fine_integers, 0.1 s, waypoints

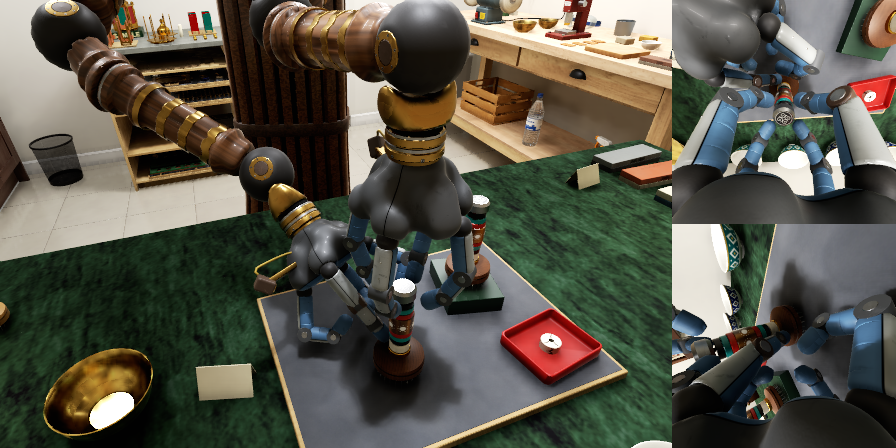R 830 229 65, 53 59 -62, -80 11 -58, 15, tips 0 0 179, 35 0 132, 0 34 132, -34 0 132. L 853 253 165, 0 0 -100, -88 48 0, 46, tips 0 33 179, 32 0 179, 0 -33 179, -33 0 179. Base. Camera 1256 190 527, -83 -4 -55, -2 100 -3
82994,22883,6476,-16598,14973,20,1477,0,-11,17890,3454,40,13224,-2,3426,13250,-3430,7,13181,85270,25327,16498,-15976,27050,-27,4609,0,3282,17875,3245,11,17855,-34,-3287,17879,-3271,44,17881,0,0,0

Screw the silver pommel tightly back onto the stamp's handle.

82959,22884,6507,-16517,14986,-30,1420,0,41,17840,3463,41,13215,3,3437,13241,-3443,13,13174,85270,25310,16486,-23160,21241,-57,4605,0,3285,17870,3232,11,17859,-33,-3285,17885,-3233,44,17820,-24,-50,-2
